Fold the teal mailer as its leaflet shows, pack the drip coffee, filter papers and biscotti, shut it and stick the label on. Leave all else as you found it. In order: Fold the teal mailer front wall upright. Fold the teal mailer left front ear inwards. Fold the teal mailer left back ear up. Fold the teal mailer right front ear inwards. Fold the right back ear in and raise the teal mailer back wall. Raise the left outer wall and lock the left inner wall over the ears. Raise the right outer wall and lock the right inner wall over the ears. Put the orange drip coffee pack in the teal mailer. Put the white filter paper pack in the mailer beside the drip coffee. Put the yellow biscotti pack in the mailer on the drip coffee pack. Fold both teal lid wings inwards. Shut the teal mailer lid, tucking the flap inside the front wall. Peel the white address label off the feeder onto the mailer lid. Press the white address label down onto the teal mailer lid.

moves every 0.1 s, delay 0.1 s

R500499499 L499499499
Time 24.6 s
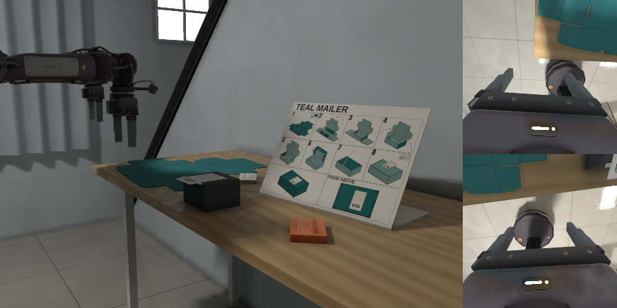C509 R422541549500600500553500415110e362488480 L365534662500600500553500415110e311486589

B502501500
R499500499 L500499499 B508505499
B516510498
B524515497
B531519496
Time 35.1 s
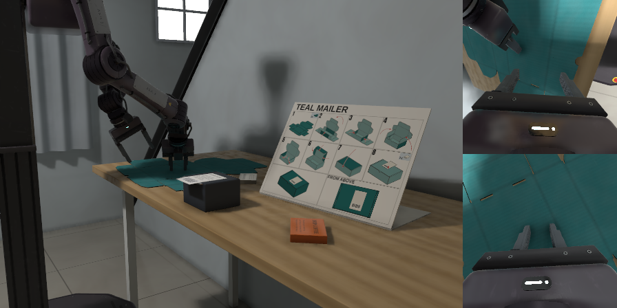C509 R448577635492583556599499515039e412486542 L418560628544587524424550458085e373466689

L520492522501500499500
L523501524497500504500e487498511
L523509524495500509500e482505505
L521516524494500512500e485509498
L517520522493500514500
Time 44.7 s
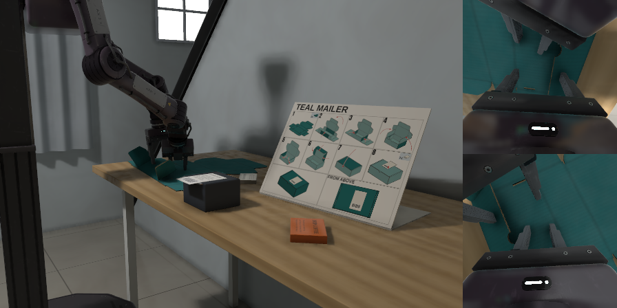C509 R448577635492582556599499514039e412486542 L436572644512599505413514453086e373470684

hold
L493495507500500502500
L484483505498500507500
L474483495498501505500
L465489485
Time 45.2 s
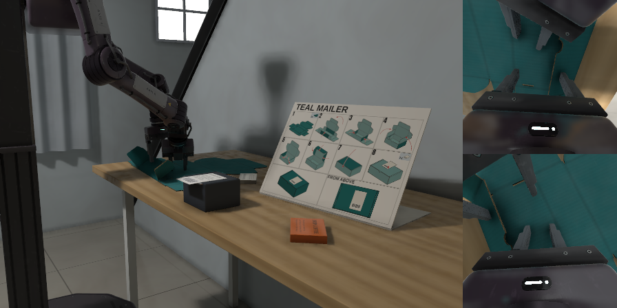C509 R448577635492583556599500514039e412486542 L432568644506600503413507452085e370470687

L457497478
L455501477501500499500e479504505
L459500479
L464493484500500500490
L468478496
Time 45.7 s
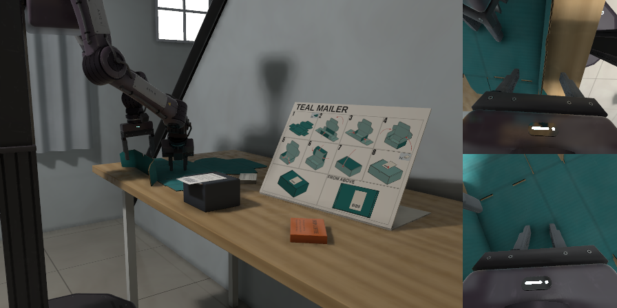C509 R448577635492583556599499514039e412486542 L407565632507600503412507453085e358472690

L468466510499500499473
L460476519499500498500
L453496522499500497465
L455516525498500497500
L464529526498501498500
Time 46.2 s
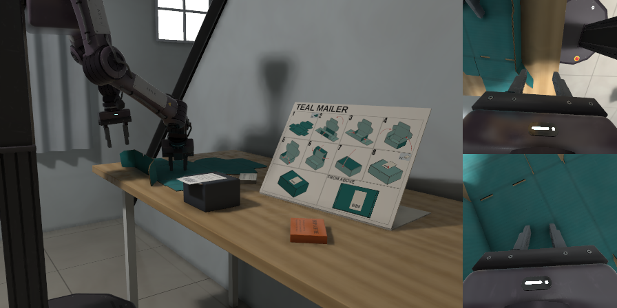C509 R448577635492583556599499514039e412486542 L388557640510599502413510452041e339461705

L479543519e494493505
L493549509500500499500e507510493
L500532503e507511492
L500511500
hold
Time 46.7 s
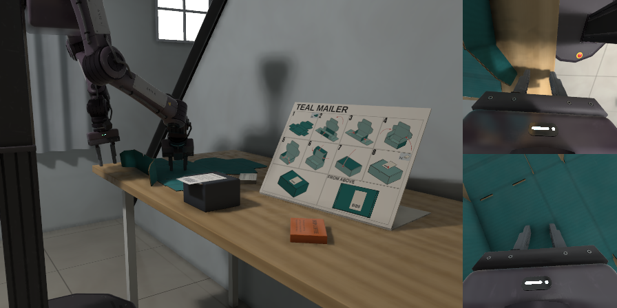C509 R448577635492583556599499514039e412486542 L380576647512599501412511453041e339462704

hold
L510499506499500502500
L520499513498499503500
L525499516498499502500
L524498516
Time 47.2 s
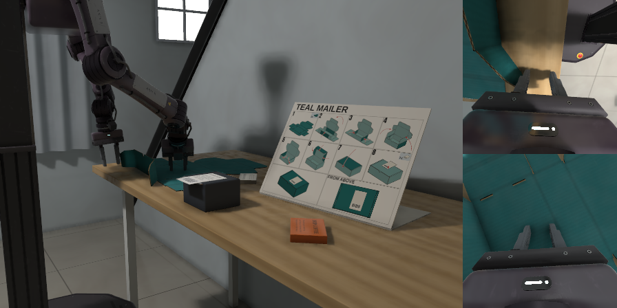C509 R448577635492583556599499514039e412486542 L387576651509600499413507452040e342462704

L523498515
L524498513
L524498506500500500503
L526498499500500500506
L528498490e522507490
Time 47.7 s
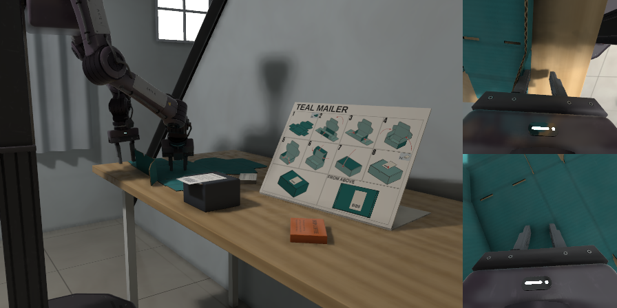C509 R448577635492583556599499514039e412486542 L400575656509600498412507452040e348463703

L528499483e525509487
L526499475
L522499470501500500490
L514500470
L507500475500500500474
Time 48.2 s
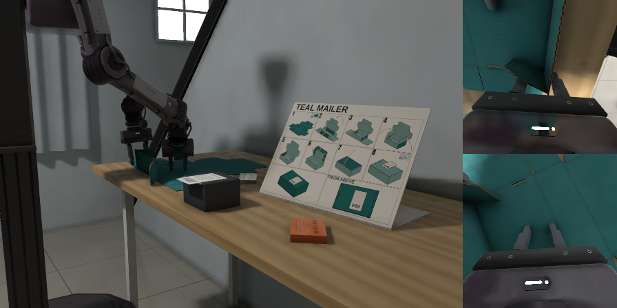C509 R448577635492583556599499514039e412486542 L412574644509600499413507452046e359469694

L500500485
L497500492499500500481
L496501496
hold
hold
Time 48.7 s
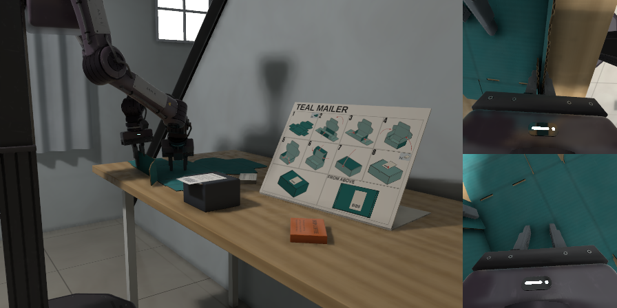C509 R448577635492583556599499514039e412486542 L412574638509600499413508452010e360470692

L497501498500501500506
L497499498
L497493499
L500473500
L504452503499499501513
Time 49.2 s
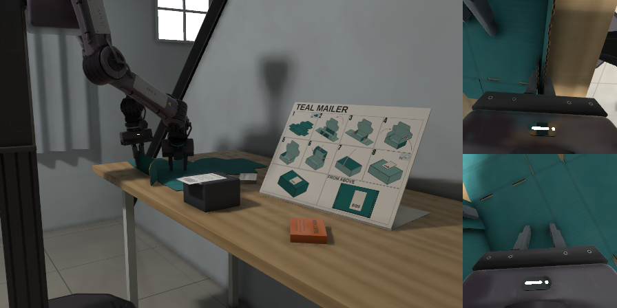C509 R448577635492583556599500515039e412486542 L412569638510600499413508452016e359469693

L509449512498492501500e500490512
L514457522498483502512e502491510
L521473535497471503500e500493507
L524489545496462503513
L525497549496459503500
